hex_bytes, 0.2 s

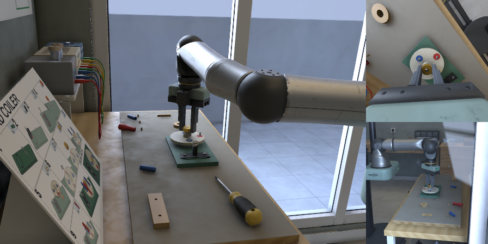R 26 350 974, 0 100 0, 88 0 -48, 25. Base. Camera 429, 1 32 95, 100 -3 0

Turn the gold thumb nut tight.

8048038048027FED52FFB800800800
